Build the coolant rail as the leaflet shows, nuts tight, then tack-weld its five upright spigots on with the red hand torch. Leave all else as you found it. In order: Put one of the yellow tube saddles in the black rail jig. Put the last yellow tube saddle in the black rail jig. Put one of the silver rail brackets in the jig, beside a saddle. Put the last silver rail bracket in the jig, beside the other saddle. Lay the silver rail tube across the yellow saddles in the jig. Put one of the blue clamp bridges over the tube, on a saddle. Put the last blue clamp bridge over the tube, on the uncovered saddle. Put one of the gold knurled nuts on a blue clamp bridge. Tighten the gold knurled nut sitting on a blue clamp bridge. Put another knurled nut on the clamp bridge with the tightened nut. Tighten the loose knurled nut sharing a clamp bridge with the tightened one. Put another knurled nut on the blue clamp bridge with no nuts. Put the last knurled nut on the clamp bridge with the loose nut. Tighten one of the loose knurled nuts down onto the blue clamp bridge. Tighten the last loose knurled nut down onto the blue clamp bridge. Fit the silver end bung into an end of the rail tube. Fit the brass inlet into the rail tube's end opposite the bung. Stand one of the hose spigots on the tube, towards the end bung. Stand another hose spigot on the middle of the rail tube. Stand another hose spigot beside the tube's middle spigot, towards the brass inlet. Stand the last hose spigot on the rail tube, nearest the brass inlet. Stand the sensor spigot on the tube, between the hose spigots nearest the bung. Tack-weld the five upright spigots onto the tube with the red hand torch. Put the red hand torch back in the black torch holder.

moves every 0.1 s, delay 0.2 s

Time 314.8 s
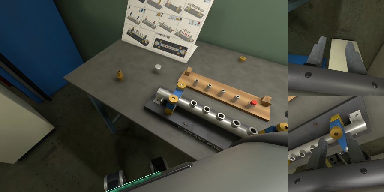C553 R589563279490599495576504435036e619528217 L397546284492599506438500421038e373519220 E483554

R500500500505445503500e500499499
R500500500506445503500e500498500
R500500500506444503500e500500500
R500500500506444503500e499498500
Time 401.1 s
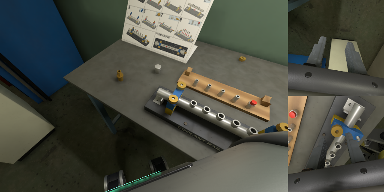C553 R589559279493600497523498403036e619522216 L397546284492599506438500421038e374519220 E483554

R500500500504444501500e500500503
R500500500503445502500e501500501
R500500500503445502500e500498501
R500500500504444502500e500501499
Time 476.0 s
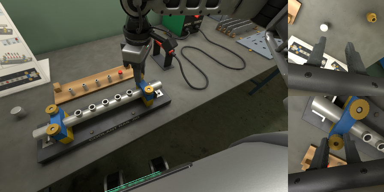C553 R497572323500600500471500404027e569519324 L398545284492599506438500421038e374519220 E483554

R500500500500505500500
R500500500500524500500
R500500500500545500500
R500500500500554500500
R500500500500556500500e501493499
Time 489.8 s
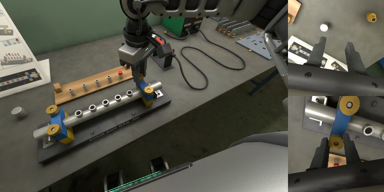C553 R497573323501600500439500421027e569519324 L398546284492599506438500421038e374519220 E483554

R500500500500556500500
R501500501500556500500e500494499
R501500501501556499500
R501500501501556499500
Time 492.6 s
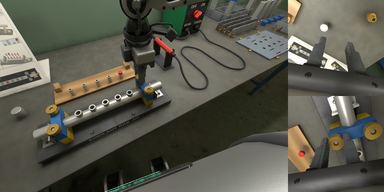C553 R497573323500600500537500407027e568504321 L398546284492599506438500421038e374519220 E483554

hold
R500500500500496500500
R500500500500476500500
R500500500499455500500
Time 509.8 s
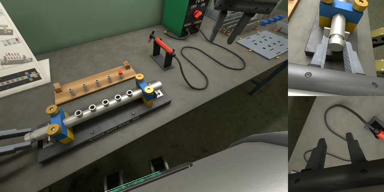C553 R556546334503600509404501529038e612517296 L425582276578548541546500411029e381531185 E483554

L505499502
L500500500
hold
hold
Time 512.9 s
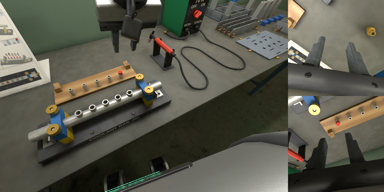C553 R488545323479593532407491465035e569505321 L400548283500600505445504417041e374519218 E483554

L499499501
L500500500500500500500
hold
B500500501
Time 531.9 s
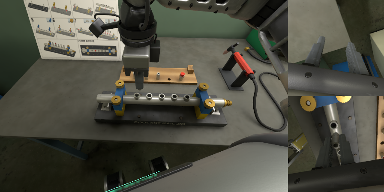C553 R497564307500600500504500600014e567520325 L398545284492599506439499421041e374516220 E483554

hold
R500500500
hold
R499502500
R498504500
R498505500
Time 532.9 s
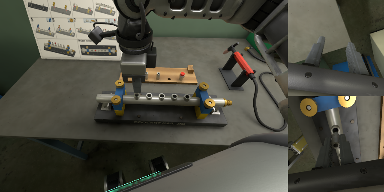C553 R496567307500600500504500600014e565522325 L398545284492599506439500421041e374516220 E483554

R499505501
R500505501
R500505500
R500505500
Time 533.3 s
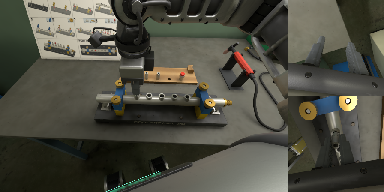C553 R495570307500600500504500600014e564523325 L398545284492599506439500421041e374516220 E483554

R500505500
R500505500
R500505500
R500504500
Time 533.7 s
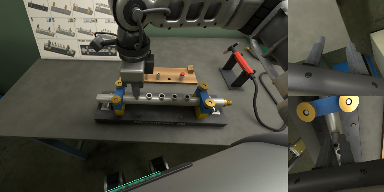C553 R495572307500600500504500600014e565525325 L398545284492599506439500421041e374516220 E483554

hold
R500500500
hold
hold
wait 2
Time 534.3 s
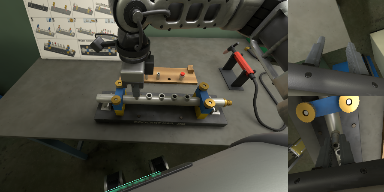C553 R495572307500600500504500600014e565525325 L398545284492599506439500421041e374516220 E483554

hold
R500500500500500500512
hold
hold
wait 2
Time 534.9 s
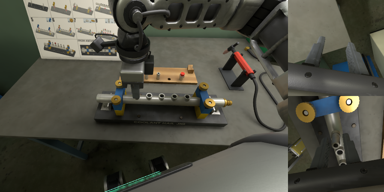C553 R495572307500600500504500600026e565525325 L398545284492599506439500421041e374516220 E483554

hold
R500493500
R501486502
R503485511
R505489523
R508502536
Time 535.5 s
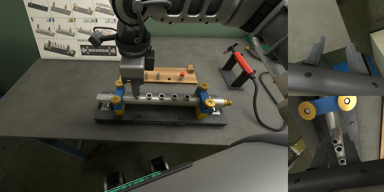C553 R496568308500600500503500600026e565524325 L398545284492599506439500421041e374516220 E483554

R511515548500501500504
R511521549
R511520547
R510518543
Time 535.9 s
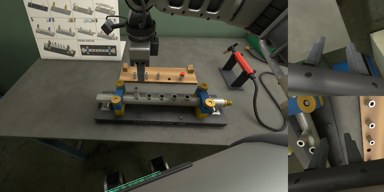C553 R499571325500600499504501600031e570525324 L398545284492599506439500421041e374516219 E483554

R508517536
R504515522
R502513509
R500508503501500500500
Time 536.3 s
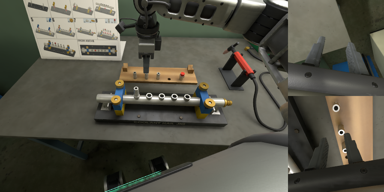C553 R503579342500600499504501600031e572529324 L398545284492599506439500421041e374516220 E483554

hold
R500500500
hold
R500501500
R500505500
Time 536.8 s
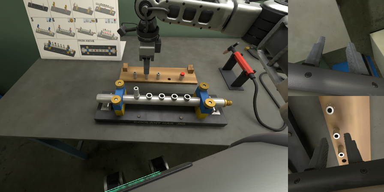C553 R503581344500600500504500600031e573531324 L398545284492599506439500421041e374516220 E483554

R500510500
R500515500
R500518501
R500515501
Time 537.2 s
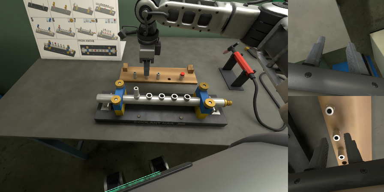C553 R503584344500600500504500600031e573532324 L398545284492599506439500421041e374516220 E483554

R500511500
R500506500
hold
hold
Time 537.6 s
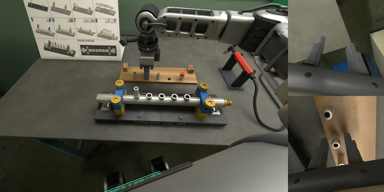C553 R503591344500600500504500600031e573535323 L398545284492599506439500421041e374516220 E483554

R500500499500500500469
hold
R500500500
hold
hold
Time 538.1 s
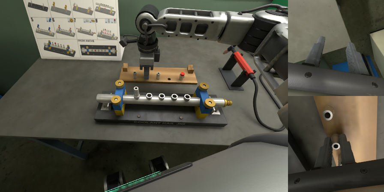C553 R503591344500600500504500600015e573535323 L398545284492599506439500421041e374516220 E483554

hold
R500491500
R501482498
R504474489
R508469478
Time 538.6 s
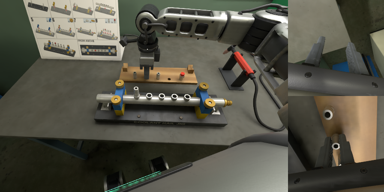C553 R503589344500600500504500600014e573534323 L398545284492599506439500421041e374516220 E483554

R512469466e517484496
R515473455e520486493
R516474451e517488493
R517474452e514488493
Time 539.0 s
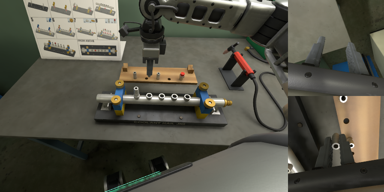C553 R506578337500600500504500600014e578529322 L398545284492599506439500421041e374516220 E483554

R516477456e512486493
R513482462e509489495
R508494474
R504505486
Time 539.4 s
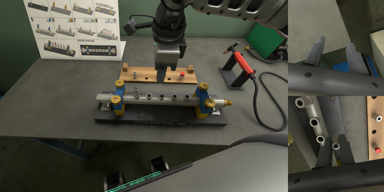C553 R514565314500600501504499600014e585522319 L398545284492599506439500421041e374516220 E483554

R502507495
hold
hold
hold
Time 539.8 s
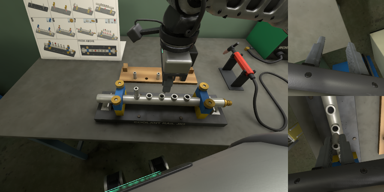C553 R517565306500600500504500600014e587523318 L398545284492599506439499421041e374516220 E483554

R499501500
R498503500
R497504500
R497505500
R498505501
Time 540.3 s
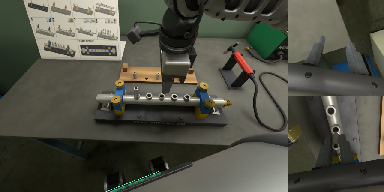C553 R516566306500600500504500600014e586523318 L398545284492599506439500421041e374517220 E483554

R498505501
R498505500
R498505500
R499505500
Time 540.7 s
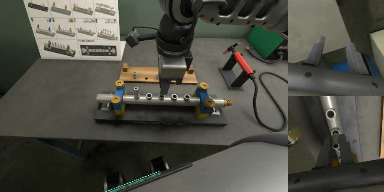C553 R515568306500600500504500600014e585524319 L398545284492599506439500421041e374517220 E483554

R500505500
R500505499
R500506500
R500505500
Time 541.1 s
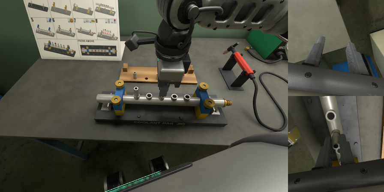C553 R515571306500600500504500600014e585525319 L398545284492599506439500421041e374517220 E483554

R500504500
R499504500
R499504500
R500500500
hold
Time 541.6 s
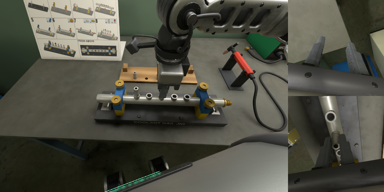C553 R515573306500600500504500600014e585526319 L398545284492599506439500421041e374517220 E483554

hold
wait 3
R499500500500500500512
hold
hold
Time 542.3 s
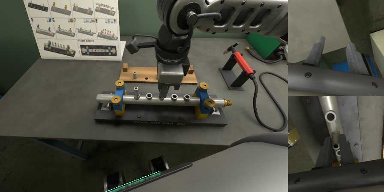C553 R515572306500600500504500600014e585526319 L398545284492599506439500421041e374516220 E483554

hold
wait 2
R500493500
R501486502
R501485512
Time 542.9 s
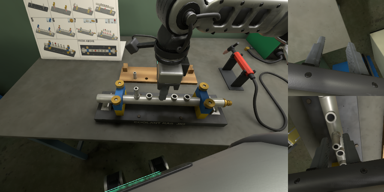C553 R515572306500600500504500600026e585526319 L398545284492599506439500421041e374517220 E483554

R501489523
R501502536
R501514549501500500503
R502521550
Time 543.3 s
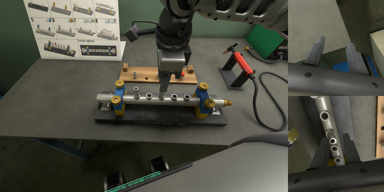C553 R515567311500600499504501600028e586524319 L398545284492599506439500421041e374517220 E483554

R502520548
R501519543
R501517536
R501516523
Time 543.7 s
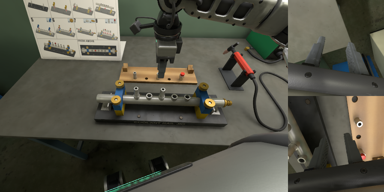C553 R515574332500600499504501600031e586528319 L398545284492599506439500421041e374517220 E483554

R500514511
R500509503
hold
R500500500
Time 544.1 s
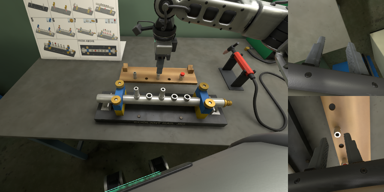C553 R516581343500600499504501600031e584531320 L398545284492599506439500421041e374516220 E483554

hold
R500501500
R500505500
R500510501
R501515501
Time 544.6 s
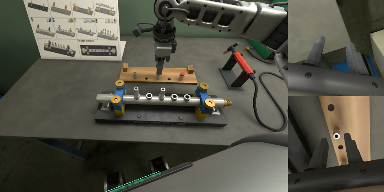C553 R516581343500600500504500600031e584532320 L398545284492599506439500421041e374517220 E483554

R501518500e499504500
R500516500
R500511500
R500506500
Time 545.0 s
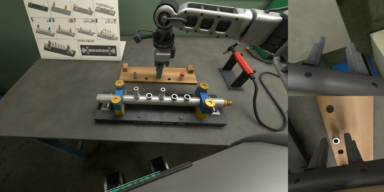C553 R516588343500600500504500600031e584534319 L398545284492599506439500421041e374517220 E483554

hold
hold
R500500500500500500469
hold
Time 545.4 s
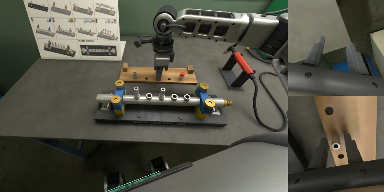C553 R516591343500600500504500600031e584535319 L398545284492599506439500421041e374517220 E483554

hold
hold
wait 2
R500491500
R500482498
